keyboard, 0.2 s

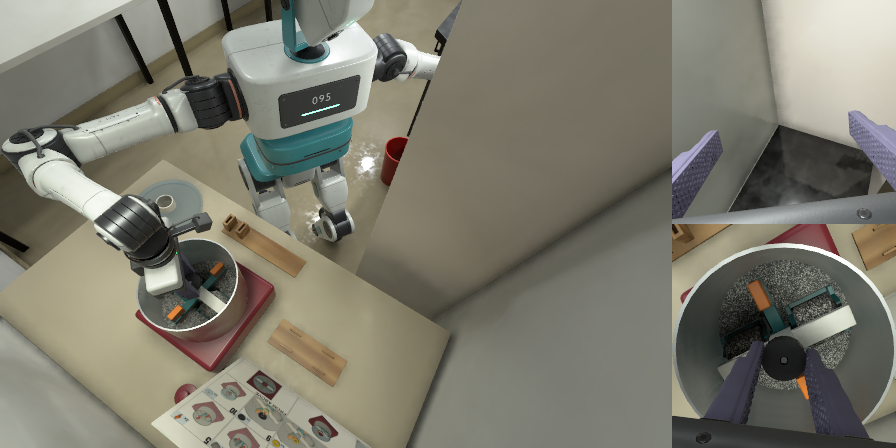R -255 657 214, 0 100 1, 37 1 -93, 41. L 467 490 567, -7 52 -85, -100 -6 5, 128. Base. Camera 1627, 7 87 49, 100 -8 0

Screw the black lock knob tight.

R> e22 x6
